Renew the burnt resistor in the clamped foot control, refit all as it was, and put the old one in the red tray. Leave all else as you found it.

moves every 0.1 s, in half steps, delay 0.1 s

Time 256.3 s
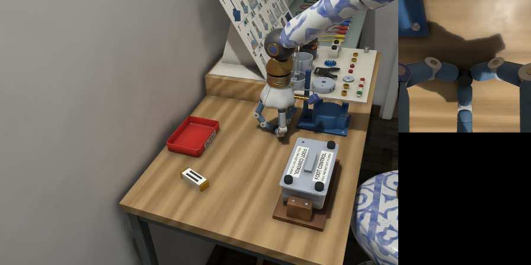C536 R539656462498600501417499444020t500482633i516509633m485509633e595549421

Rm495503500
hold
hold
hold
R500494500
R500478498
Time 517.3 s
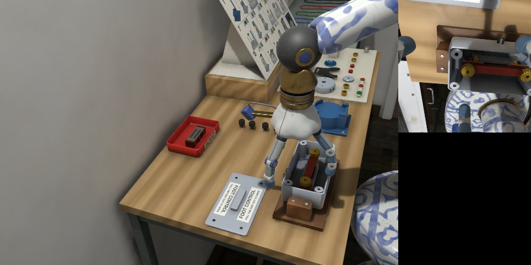C536 R532630396499600499564501576118t500433647i558534647m442534647e609544401

R451512507500410500500t500505500i490494500m510494500
R451512507500410502500t500507500i490494500m510494500
R451514507500410502500t500508500i490494500m510494500
R453514508502410502500t500508500i490494500m510494500
R453516508502410502500t500508500i490494496m510494496
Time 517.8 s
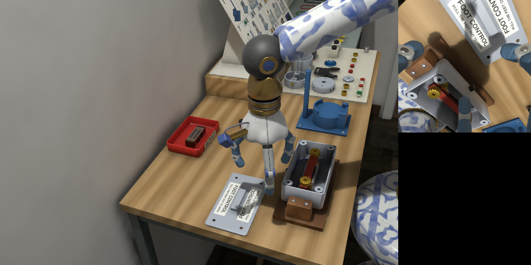C536 R519634399500600500483500599089t500443647i544525647m456525647e595547405

R453518508500412500500t500508500i490494492m510494492
R454522506500410500500t500508500i490494488m510494488
R460524505500414502500t500510496i490494490m510494490
R474528504500436502500t500512491i496498494m504498494
R487534503500460500500t500512488i497498497m503498497
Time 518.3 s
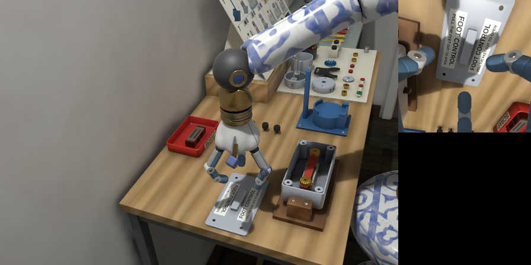C536 R507640401500600500417500555054t500457644i527516634m473516634e583552411

R494540501500478500500t500512490i497499499m503499499
R498544500t500506499i499499499m504498499
R500538500t500500503i495497497m508496497
R500528500t500496501i499499500m500499500
R502516500t500501496m498501501
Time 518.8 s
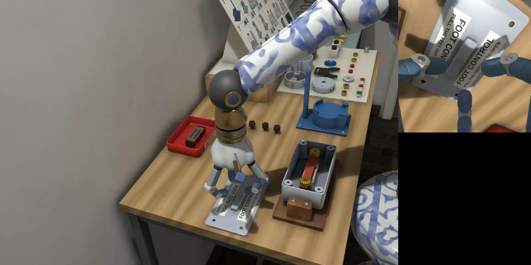C536 R505650401500600500410500543040t500468637i523513631m479513631e578554412

Rt500503496
Rt500504498
Rt500501499i496498498m504498498
R500502500t500502499i500501500m500500499
R500514498i501501500m499500500
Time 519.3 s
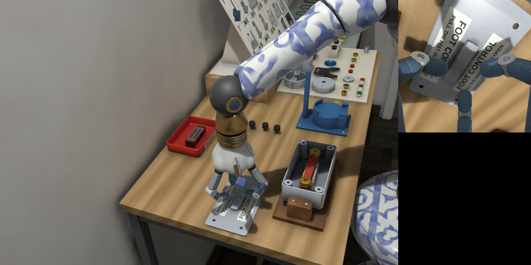C536 R506652401500600500410499543038t500471633i522513631m478513631e578555412

R501526496t500501500i502501501m498501501
R500530498
R502524500
R502514500
hold
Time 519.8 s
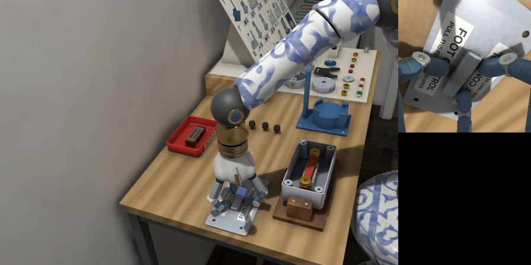C536 R506658400499600500410499543040t500472632i524514632m476514632e576556412

hold
Rt500506500i496497500m504497500
Rt500512500i491495500m509495500
Ri490494501m510494501
Rt500509501i490495501m510495501
Rt500497499i500500499m500500499
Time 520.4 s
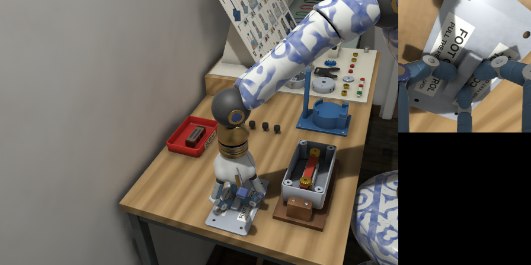C536 R506658400499600500410499543020t500481633i515510633m485510633e576556412

Rt500501496i497497495m503497495
Rt500505494i494494492m506494492
Rm507494494
R500498500t500509497i493493496m507493496
R500494500e503500507
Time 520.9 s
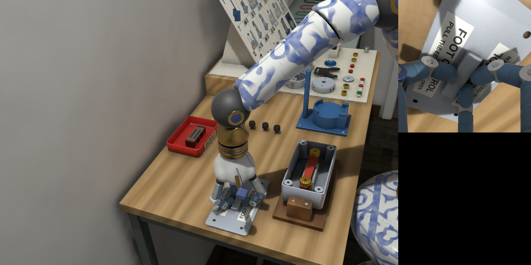C536 R506658400500600500410500543016t500481631i511509629m489509629e576556412

R500488500t500509496
R500484500t500510495i496493497m503493497
R500482500
R500478500t500510494i497492496m503492496
R500482500
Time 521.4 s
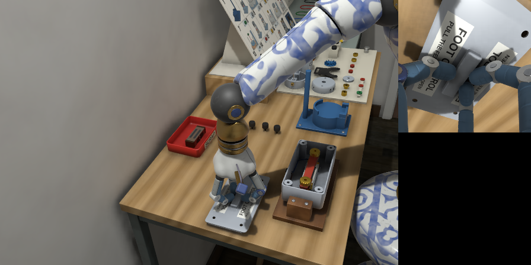C536 R506654400499600500410499543015t500481632i510509630m490508630e578555413

R500490500
Rt500509494i498491496m502491496
hold
hold
R506472501
R516446504500498502500i499491497m501491497
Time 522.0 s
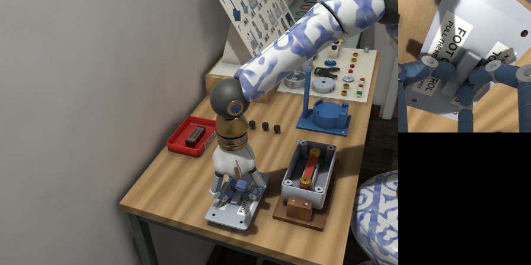C536 R506652400500600500410500543015t500480632i510508630m490508630e579554412

R539430507
R561430510502500502500
R579438514i500491497m500491497
R589454514
R595468515
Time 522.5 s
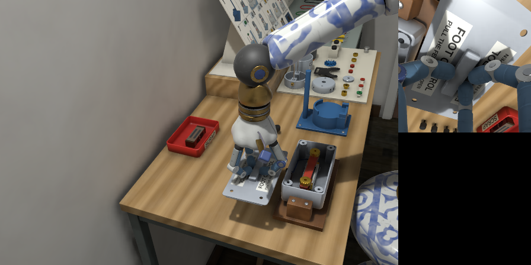C536 R521635403497600501410497543014t500479632i510507631m490507630e602545405

R596482518500500500500
R593500517
R581514514500500500500
R551526510t500511493i501491497m499492497
R523530505
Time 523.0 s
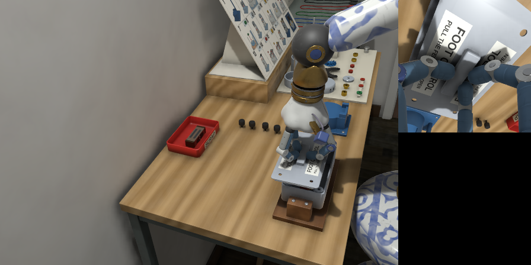C536 R544634407495600501410495543014t500479632i510507630m490507630e623544394

R506518501t500510495i494495494m506495494
hold
hold
R500500500
hold
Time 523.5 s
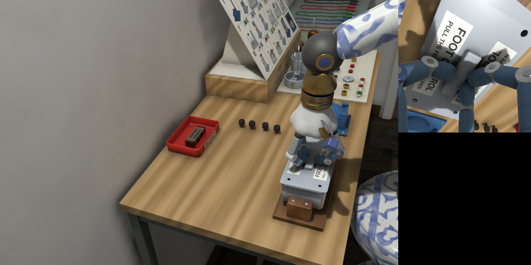C536 R546638407496600501410496543012t500480632i508508629m492508629e622544394

R500500500
R500502502502502500500
R500504502
R500506500
R500506500
R500504500
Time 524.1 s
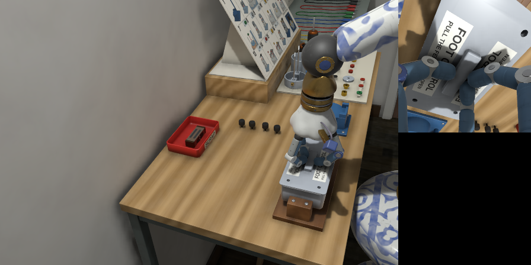C536 R546639407496600502410495543012t500480632i508508629m492508629e622544394

R500502500
hold
hold
R500500500
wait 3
Rt500508495i497495497m503495497
R500502500t500505497i502498499m498498499
Rt500499500i508502503m492502503
Rt500497501i511504504m489503504
Rt500496501i512503504m488503504
R500498500
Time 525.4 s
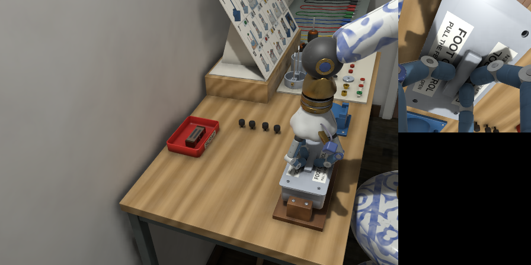C536 R546640407496600502410495543023t500479632i515511631m484510631e622544394

R500484500t500497501i503500501m497501501
R499468504500498502500
R492472519500490500500t500501500m501500500
R483484537500482498500t500501500
R473496557500476498500
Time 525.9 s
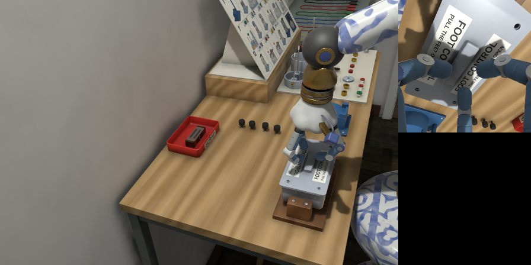C536 R545634410495600501408495539031t500477633i520511633m480512633e621544395

R468504569500470498500
R465510574502466498500
R464512576502466500500
R467512574502468500500
R467514574502468498500
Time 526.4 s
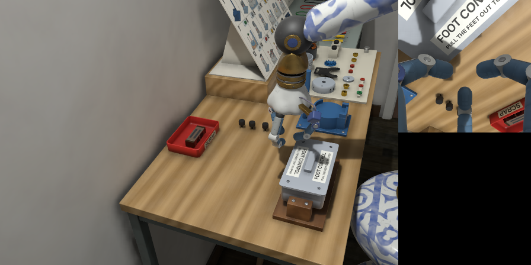C536 R536636429497600501401497510030t500477633i520511633m480512633e608544405

R467516574502466498500
R467518574500466500500
R467518574500468500500
R465520574502468500500
R465520572502466500500
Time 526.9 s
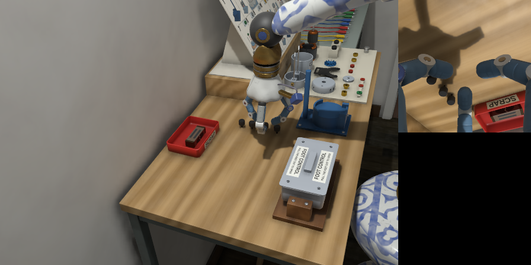C536 R527641450498600500402498478030t500477633i520511633m480512633e595549419

R467522573502466498500
R467524573502468498500
R469524567500468500500
R474524553500474500500
R481522537502482500500
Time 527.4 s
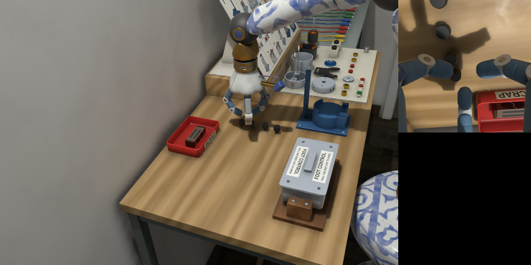C536 R518647470500600500414500449030t500477633i520511633m480512633e584558433

R490514516502490502500
hold
R502500500
hold
hold
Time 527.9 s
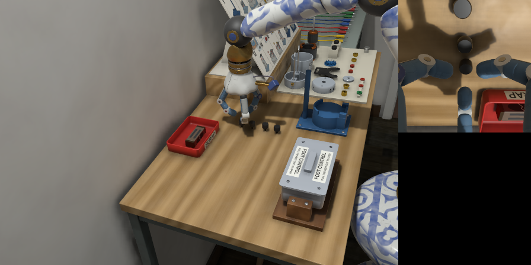C536 R517650473499600500417500444030t500477633i520511633m480512633e583559435

hold
R498510498
R497522497500500498500
R498526498
R498522500
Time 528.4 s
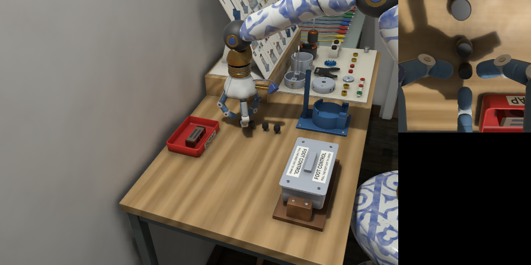C536 R516654473500600501417500444030t500477633i520511633m480512633e582560435

R500512500
hold
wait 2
Rt500503500i497499500m502498500
Rt500505500i495498500m504497500
Ri495498500m504497500
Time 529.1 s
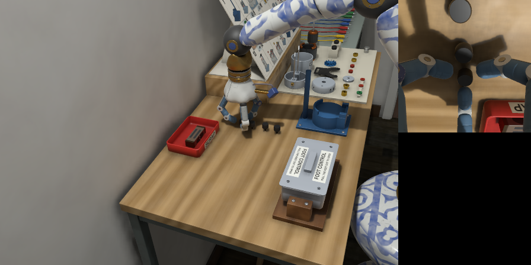C536 R516655473500600501417500444027t500479633i519511633m481511633e581561436

Rt500504500i495497500m504498500
Rt500503500i495497500m504498500
Rt500504500i495497500m504498500
Rt500504500i495497500m504498500
Rt500500499i499499499m501500499
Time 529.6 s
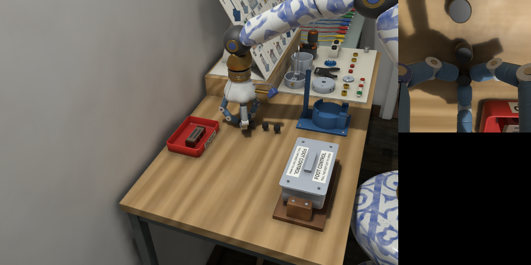C536 R516655473500600501417500444014t500485633i512507633m487508633e581561436

Rt500505496i492495493m508495494
Rt500511491i484491485m516491486
Rt500515489i480488481m520488482
R500498500
R500494500
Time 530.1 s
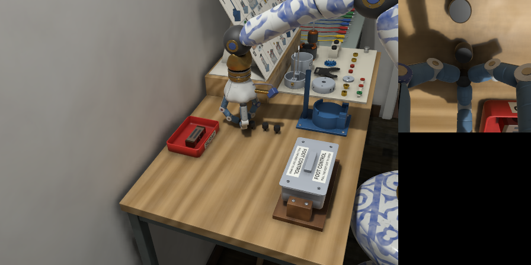C536 R516655473500600501417500444012t500485632i511507632m488507632e581561436

R500488500
R500486500i480489482
R500486500
R500486500
R500490500
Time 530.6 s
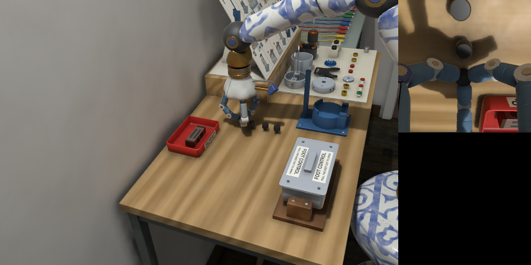C536 R516652473500600501417500444012t500485632i511507632m488507632e582560435

hold
hold
R500472498500502500500
R503444495500506502500
R505422485500510502500
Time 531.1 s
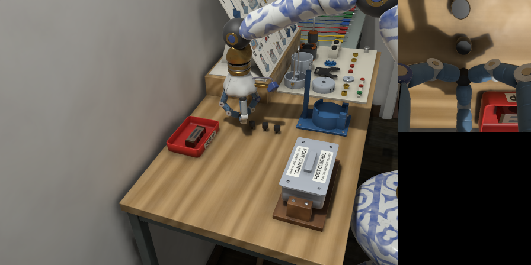C536 R516647472500600501416500445012t500485632i511507632m487506632e584558433

R510412476500514500500
R515416460500514498500
R521422445500512500500
R526436430500512500500
R531452419498514500500
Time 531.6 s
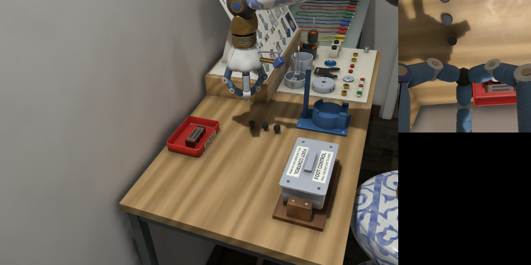C536 R520625462498600501411499455012t500485632i511507632m487506632e593550421

R532468413498514500500
R535482409498514498500i481488482m520490483
R536494406498514498500
R536502406498512500500
R536508406498512500500
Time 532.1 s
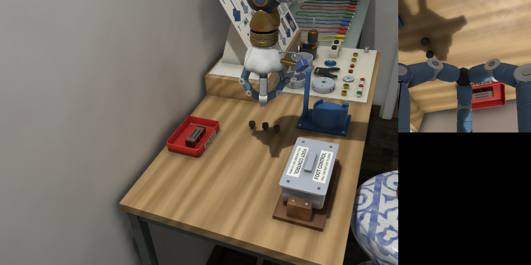C536 R529619437499600501405499468012t500485632i511506632m488507632e607545407

R536514406498514500500
R535518409498514500500
R533522409498512500500
R532526411498512498500
R532528411498514498500
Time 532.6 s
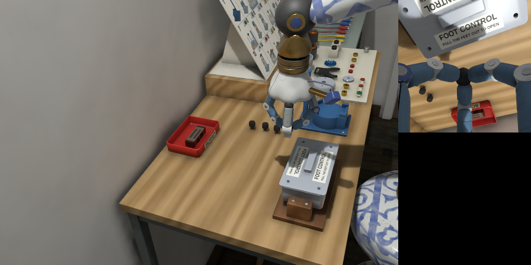C536 R538624411498600501402498480012t500485632i511506632m488507632e618544397

R534530411498514500500
R531532417498512500500
R526528430498510500500
R519520451498508500500
R510510474
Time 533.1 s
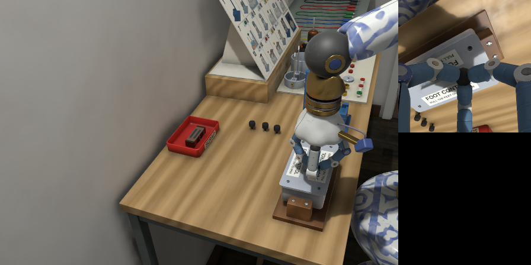C536 R546632389499600501400499491012t500485632i511506632m488507632e624544393

R502504492
hold
hold
hold
R498504500
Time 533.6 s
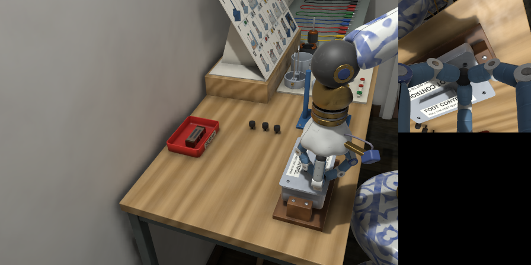C536 R547633387499600500400499492012t500485632i511506632m488507632e624544393

R496508499
R498508500
R500508500
R500508500
R500508500
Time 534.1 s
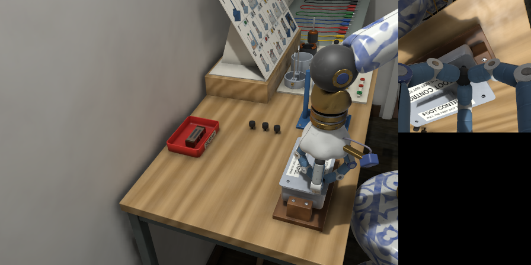C536 R547636387499600500400499492012t500485632i511506632m488507632e623544393

R500508500
R500510500
R500510500
R500508500
R500508500t500515488i480489483m519488484
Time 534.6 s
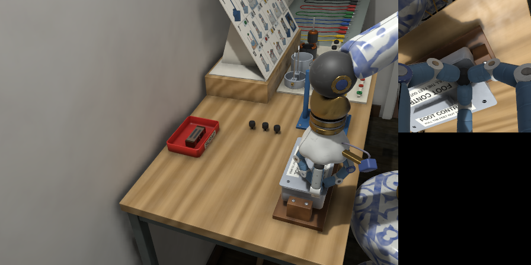C536 R546638387499600500400499492012t500485632i511506632m488507632e622544394

R500508500
R500500500
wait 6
R500504500t500519484i476486476m523486477
R500510500t500520482i475485474m525485475
R500514500
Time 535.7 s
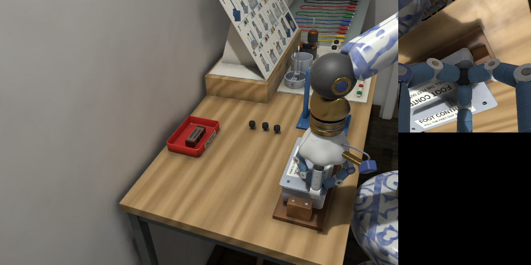C536 R546639387499600500400499492012t500485632i511506632m488507632e621544394

R500518500
R500520500
R500522500t500520484i474485473m526485474
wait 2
R500514500
R500508500
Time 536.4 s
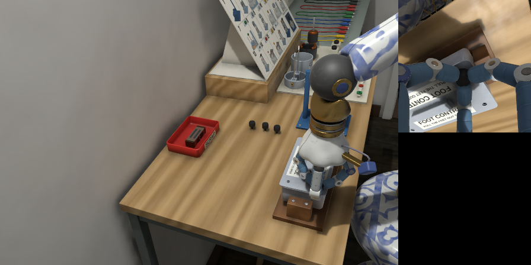C536 R546639387498600500400498492012t500485631i511506631m488507631e621544394

R502502500
R502498500
R502496500
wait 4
R500500500
hold
hold
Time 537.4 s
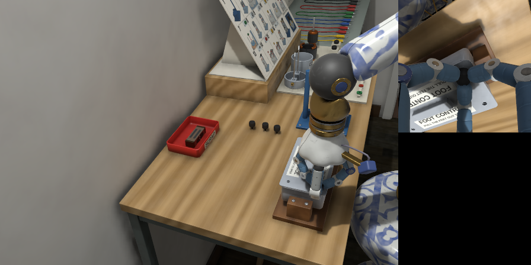C536 R546639387499600500400499492012t500485632i511506632m488507632e621544394

hold
R500498500t500513491i482490485m517490486
Rt500502499i496498498m504498498
Rt500499500i501500500m499500500
Rt500498500i501501500m499501500
R500498500t500498500i502501500m498501500
R500496500t500498500i502501500m498501500
R500482500t500494500i507504500m494504500
R499470504
R495474523500496500500
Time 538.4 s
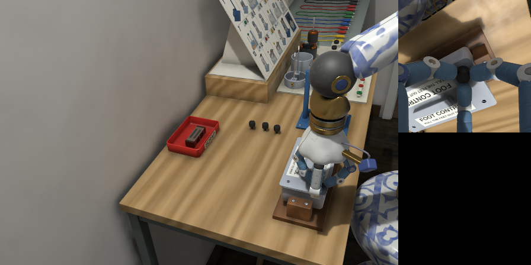C536 R546636387499600500400499492023t500479633i516509633m483510632e623544393

R487486546500492500500
R480498571500488500500
R474506586500484500500
R471510592500484500500
R473514594502484500500
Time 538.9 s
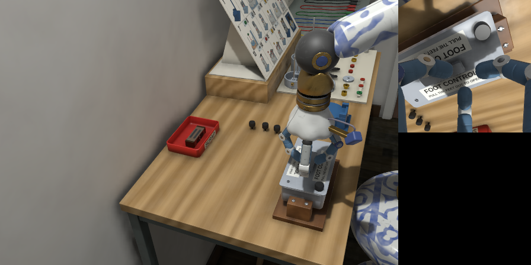C536 R542634404499600499402499482029t500477633i519511633m481511632e617544398

R472516596502484500500
R472516596502482500500
R470518596502482500500
R473518594502484500500
R473520594502484500500
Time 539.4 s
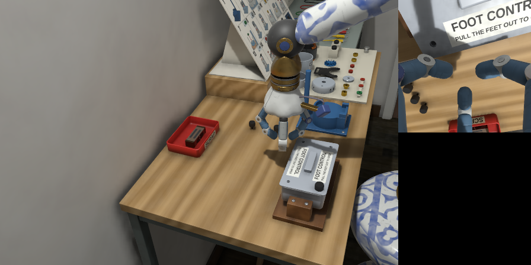C536 R534638430499600499406499466029t500477633i519511633m481511632e604545408

R471522594502484500500
R471522594502484500500
R473524594502482500500
R473526590502484502500
R472528586502484502500
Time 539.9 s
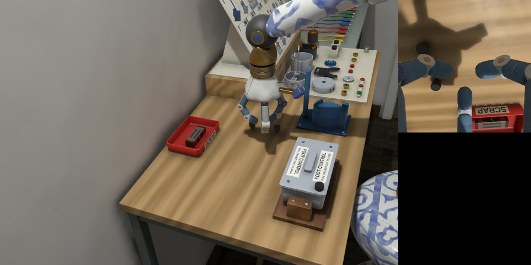C536 R527645456500600500413500451029t500477633i519511633m481511632e592551423

R478526569502486500500
R485524548502490500500
R493514523
hold
hold
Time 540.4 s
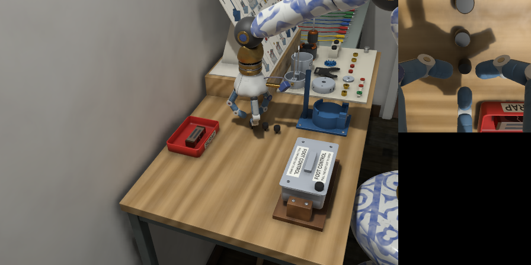C536 R523650470500600500417500444029t500477633i519511633m481511632e587556430

hold
R500510498
R500522498
R500524498502500500500
R500520498
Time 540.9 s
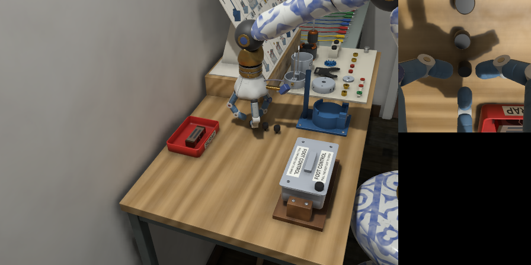C536 R523653470499600501417500444029t500477633i519511633m481511632e586556431

R500512500
hold
hold
hold
Rt500506500i496498500m504497500
hold
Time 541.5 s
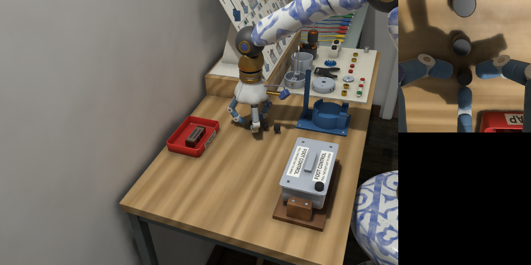C536 R523655470499600501417500444029t500477633i519511633m481511632e585556431

Rt500505500i496498500m504498500
Rt500504500i495497500m504498500
Rt500504500m504498500
Rt500504500i495497500m504498500
Rt500499500i499500500m504497500
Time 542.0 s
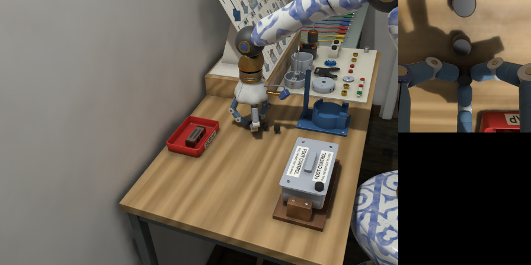C536 R523655470499600501417500444014t500485633i513508633m487508633e585556431

Rt500503497i495497496m504498497
Rt500509493i487493489m512493490
Rt500512492i484491487m514492488
Ri485491488
R502496498
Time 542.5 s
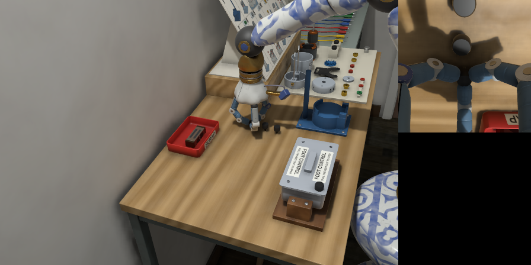C536 R523655470499600501417500444012t500486632i512507632m488507632e585556431

R502492500
R500488500
R500486500
R500484500
R500486500
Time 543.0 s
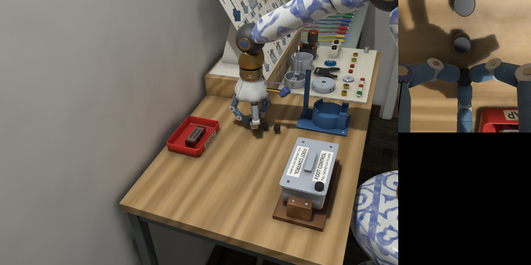C536 R523653470499600501417500444012t500486632i512507632m488507632e586556430

hold
R500498500498500500500
hold
hold
R502488480500504500500
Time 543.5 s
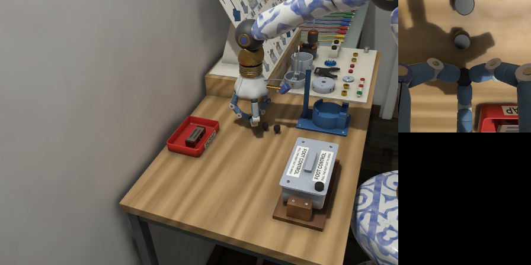C536 R523651470499600500417500444012t500486632i512507632m488507632e587556430

R506474456500510500500
R510466430500514500500
R513468415500518500500
R513468405500520500500t500512492i485490487m514492488
R514470401500520500500t500513491i483489485m516491486
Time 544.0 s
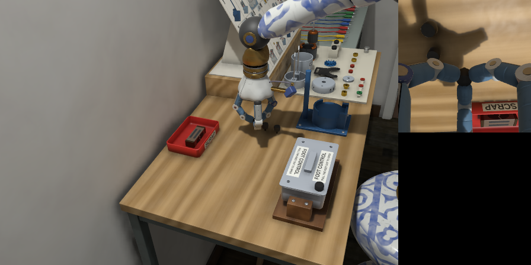C536 R525644453499600501411499455012t500486632i512507632m488507632e594549418

R514474401498518500500t500515489i481488483m518489484
R514474401498518500500i480487482m519489483
R514474403498520500500
R514476401498520500500
R514478401498518498500
